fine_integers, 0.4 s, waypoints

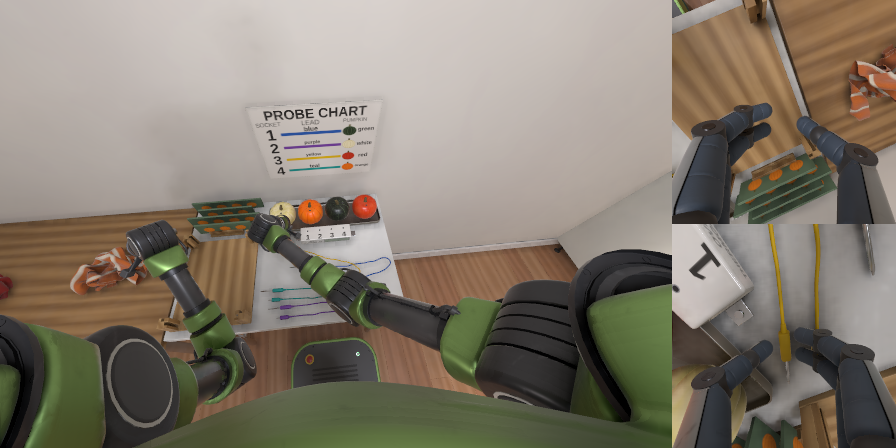R 552 157 891, 3 2 -100, -90 44 -2, 22, tips 0 -20 145, 12 19 147, -12 19 147. L 419 493 1043, 0 20 -98, 45 88 18, 26, tips 0 22 145, 12 -21 147, -12 -21 147. Base. Camera 103 -4 1701, 54 -5 -84, -10 -100 0
55233,15704,89057,-16357,26343,37,2178,0,-2026,14496,1151,1862,14652,-1152,1862,14652,41909,49323,104347,-7076,-29961,-3046,2559,0,2210,14531,1152,-2059,14683,-1151,-2059,14682,0,0,0

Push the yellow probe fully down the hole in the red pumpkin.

55192,15642,87340,-16350,26346,65,1017,0,-1427,14598,1152,1126,14661,-1152,1125,14661,41897,49307,104353,-7075,-29959,-3060,2564,0,2164,14608,1151,-2086,14690,-1151,-2085,14690,4,3,-2
